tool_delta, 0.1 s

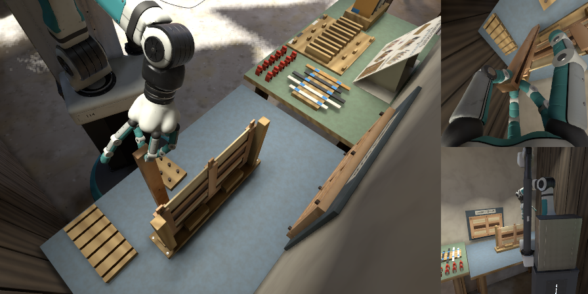R -144 519 307, -27 91 -30, 74 0 -67, 18, tips 0 -19 146, 89 -29 145, 9 12 145, -10 12 145, -89 -29 145. Base. Camera 934, 4 85 53, 100 -5 0

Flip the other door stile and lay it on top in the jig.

R500500500500500500485t500509496i500500500m499495498r501495498l500500500 B500500500
